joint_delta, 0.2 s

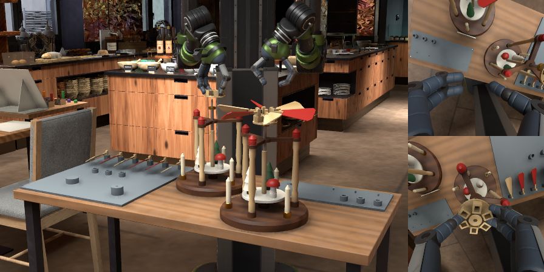R joints -6 -20 140 24 -88 144, 348 -149 316, 0 -2 -100, -67 -74 1, 39, tips 0 -29 145, 12 31 146, -12 25 146. L joints -18 -6 129 45 -107 108, 382 39 332, 14 -9 -99, -29 -96 4, 40, tips 0 29 129, 12 -28 131, -12 -28 130. Torso joints 835. Base. Camera 2119 -200 539, -98 1 -21, 1 100 -1

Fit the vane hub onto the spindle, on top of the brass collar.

R547517491542467483485t500514496i500482496m500494499 L500500500500500500501t500500500i500500500m500500500 B500500500
